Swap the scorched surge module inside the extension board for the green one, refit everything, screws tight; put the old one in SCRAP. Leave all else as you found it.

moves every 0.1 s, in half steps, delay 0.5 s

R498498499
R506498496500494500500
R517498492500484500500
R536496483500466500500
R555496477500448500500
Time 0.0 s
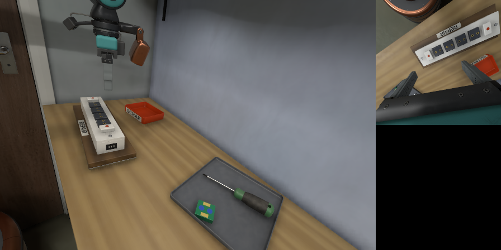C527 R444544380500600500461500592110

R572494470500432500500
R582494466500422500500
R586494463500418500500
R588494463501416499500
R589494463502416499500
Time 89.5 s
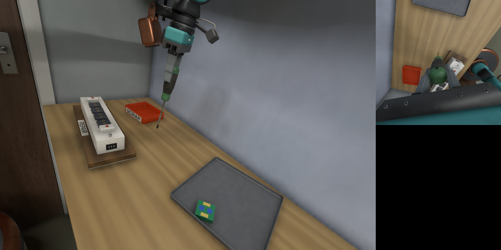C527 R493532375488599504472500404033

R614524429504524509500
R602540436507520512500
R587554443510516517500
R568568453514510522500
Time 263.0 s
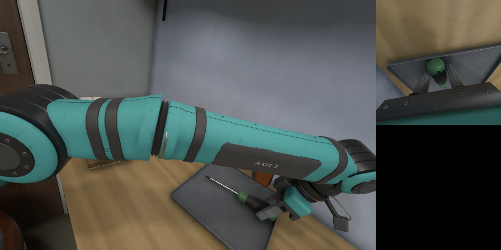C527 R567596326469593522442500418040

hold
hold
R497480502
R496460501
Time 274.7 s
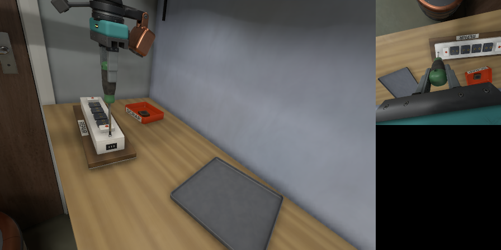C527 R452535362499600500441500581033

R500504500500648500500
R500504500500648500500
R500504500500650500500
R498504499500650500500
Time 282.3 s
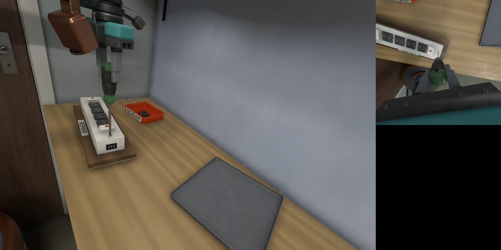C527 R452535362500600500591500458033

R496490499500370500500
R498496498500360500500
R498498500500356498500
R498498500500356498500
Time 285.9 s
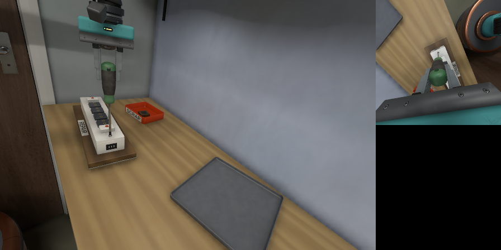C527 R452535362500600500405500470033

R500504500500648500500
R499504499500648500500
R498504499501650498500
R498504499501650498500
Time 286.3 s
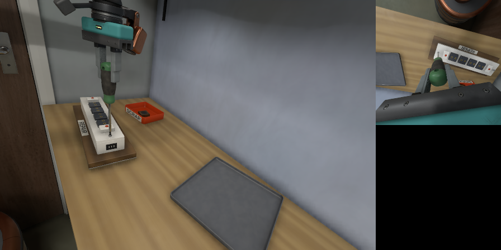C527 R452536363500600500414500550033

R498504500500650500500
R500504500500650500500
R500504500500648500500
R500504500500648500500
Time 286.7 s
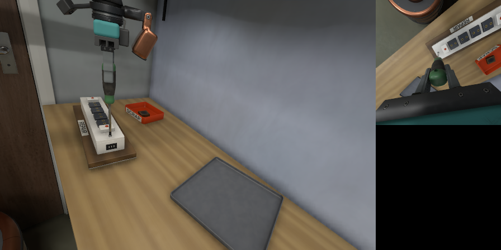C527 R452536362499600500479500598033

R499504499500648500500
R498504499500650500500
R498504499500650500500
R498504500500642500500
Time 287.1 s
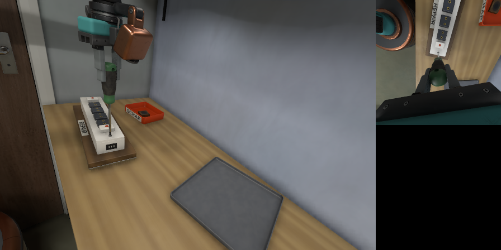C527 R452536362500600500558500581033

R498504500500602500500
R498504500500558500500
hold
hold
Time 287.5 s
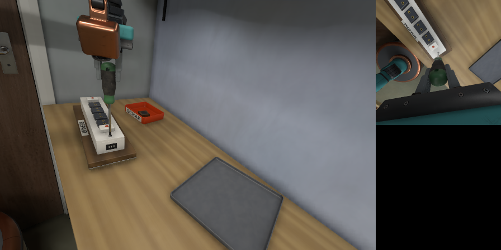C527 R452536362500600500599500512033

hold
hold
R499496498500490500500
R499488498500476500500
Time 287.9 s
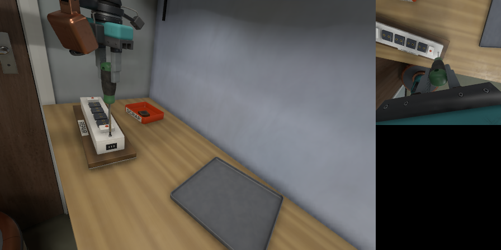C527 R452536362500600500591500459033

R500486500500438500500
R497486499500400500500
R497492499500370500500
R498496498500360500500
R498496500500356500500
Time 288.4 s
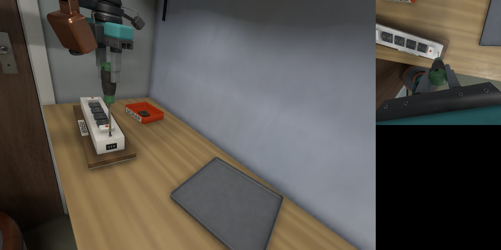C527 R452536362500600500591500458033

R498496500500356498500
R496498500501356498500
R496498499501356498500
R496498498500356500500
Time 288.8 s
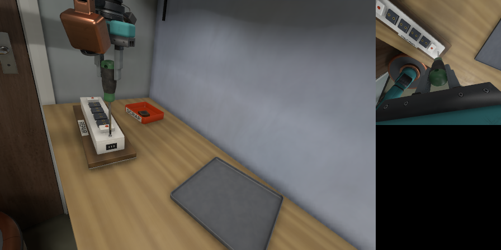C527 R452534363500600500600500503033

R499496498500354500500
R499498498500354500500
R498498498500354500500
R498498498500356500500
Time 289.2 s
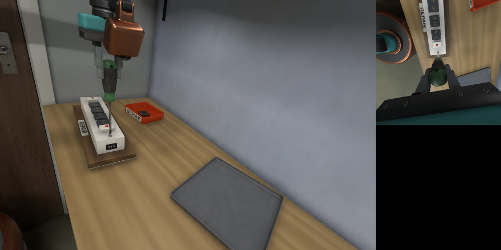C527 R452534363500600500567500574033

R498496499500356500500
R498496499500356500500
R498498499500356500500
R498498497500356500500
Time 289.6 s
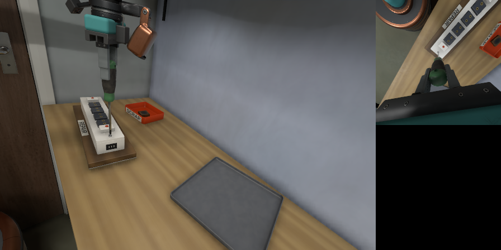C527 R452534363500600500491500600033

R499498498500356500500
R498496499500354500500
R498496500500354500500
R498496500500354500500
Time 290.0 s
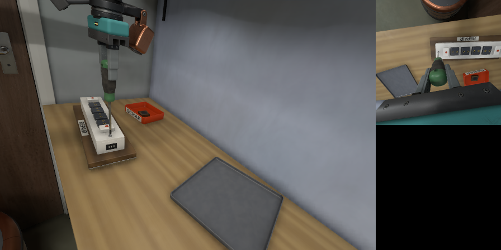C527 R452534363500600500421500562033

R499498497500356500500
R499498497499356502500
R499500499499364501500
R500506500498400501500
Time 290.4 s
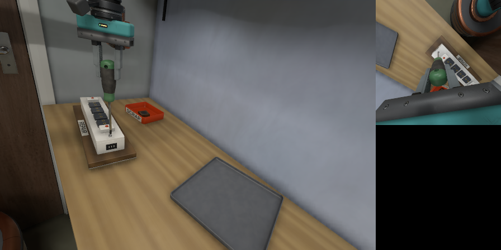C527 R452534362500600500401500485033

R498512501500452500500
R498512499500526500500
R498508498500586498500
R498506498500628500500
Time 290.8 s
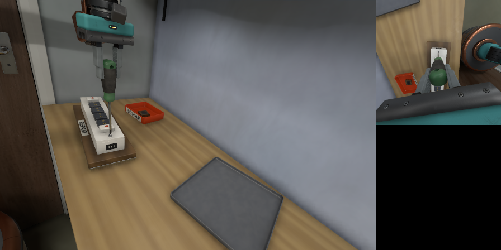C527 R452534362500600500443501418033

R500504500500644500500
R499504498502648499500
R499504499501648499500
R498504499501650498500
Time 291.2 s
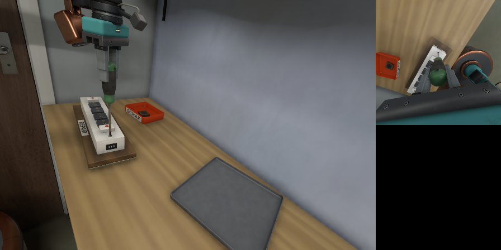C527 R452535362500600500479500402033

R498504499500650500500
R498504500500650500500
R498504500500650500500
R498504500500650498500
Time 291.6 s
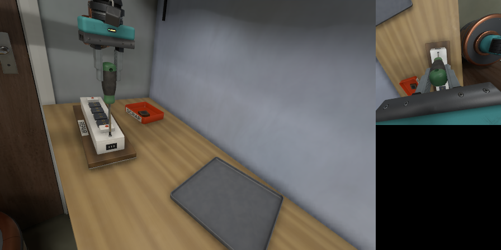C527 R452536362500600500425499434033

R498504501500650500500
R498504501500648500500
R500504500500648500500
R498504499500650500500
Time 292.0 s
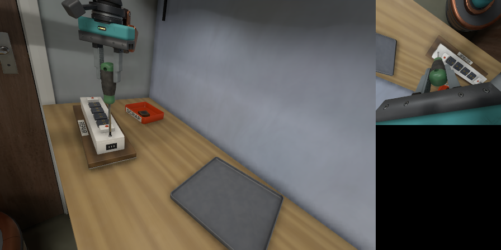C527 R452536362499600500402499521033

R498504499500650500500
R498504500500650500500
R498504500500650500500
R500504500500650500500
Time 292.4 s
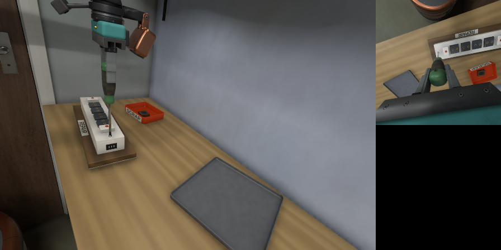C527 R452536362500600500450500587033

R500504500500650500500
R500504500500648500500
R500504500500650500500
R498504499500650500500
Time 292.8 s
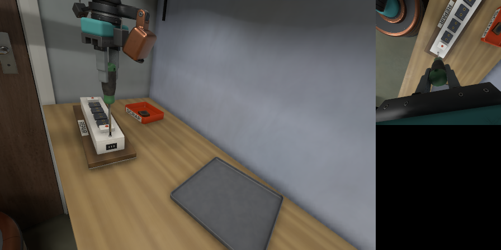C527 R452536362500600500530500595033

R498504500500642500500
R498504498500602500500
R500504498500558500500
hold
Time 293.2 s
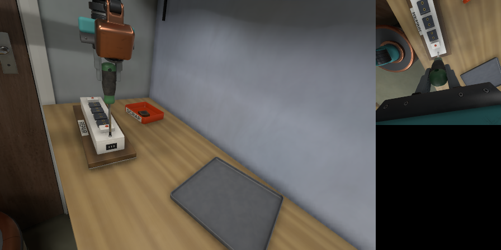C527 R452536362500600500591500542033

hold
R498504501500502500500
hold
R498500501500496500500
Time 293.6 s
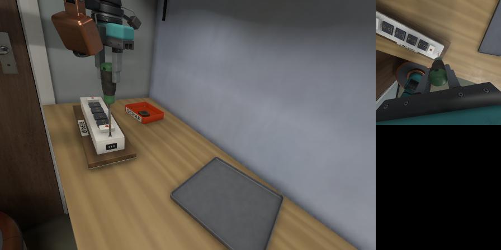C527 R452536362500600500594499466033

R499492498500486500500
R499488498500458500500
R499486498502418499500
R497488499502384499500
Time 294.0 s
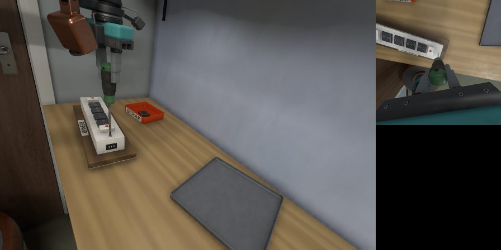C527 R452536362500600500591500458033

R498492500500364500500
R498496500500358500500
R498498500500356498500
R496498499501356498500
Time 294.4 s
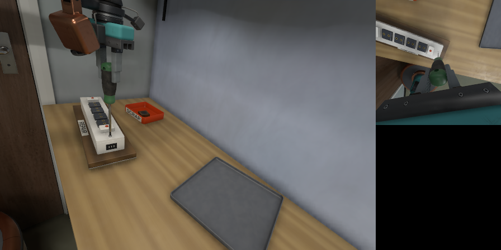C527 R452535363500600500594500465033

R497498498501356498500
R496496499499356499500
R497498500500356500500
R497496499500354500500
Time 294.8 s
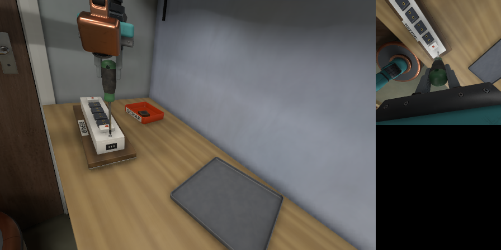C527 R452534363500600500595500533033

R498498498500354500500
R498498498500356500500
R498498498500356500500
R498496499500356500500
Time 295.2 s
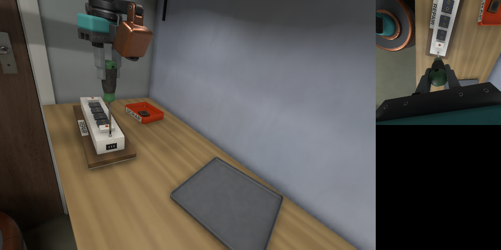C527 R452534363500600500541500591033

R498496499500356500500
R499496499500356500500
R499498498500356500500
R499498498500354500500
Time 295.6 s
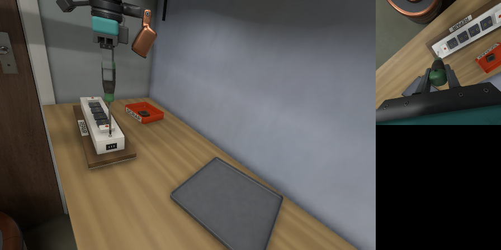C527 R452534363500600500461500592033

R498498498500354500500
R498498498500354500500
R499498498500356500500
R499498497500356500500
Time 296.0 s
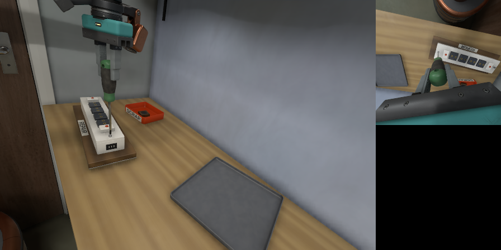C527 R452534363500600500407500536033

R498496499500356500500
R499500498498380501500
R497508499498422501500
R500514500498488501500
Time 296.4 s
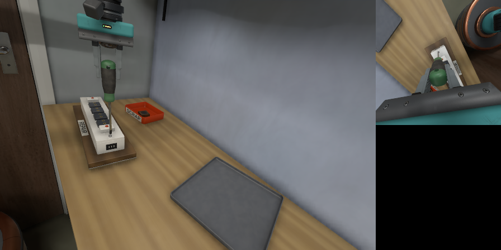C527 R452534362500600500410500456033

R498516500500552500500
R498512498500600500500
R498510499500624500500
R497510499500634500500
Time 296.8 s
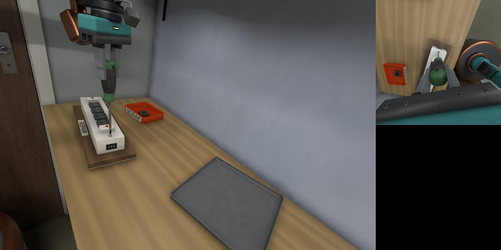C527 R452534362500600501469501405033

R498510501500636500500
R499510501500636500500
R498510499500636500500
R498510499500636500500
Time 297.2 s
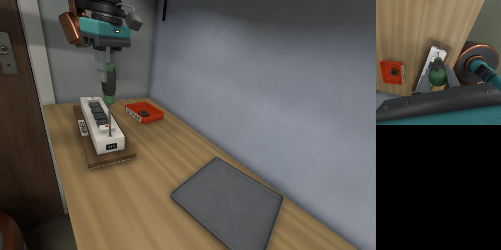C527 R452536362500600500459500409033

R498510500500636498500
R498510500500636500500
R498510500500636500500
R500510500500638500500
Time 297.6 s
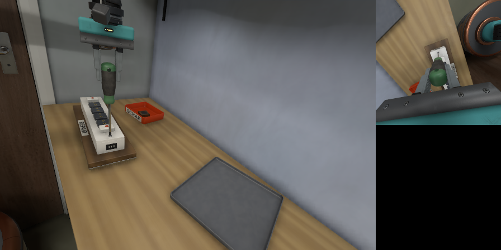C527 R452536362500600500408500460033

R500510500500638500500
R500510500500636500500
R500510500500636500500
R498510499500636500500
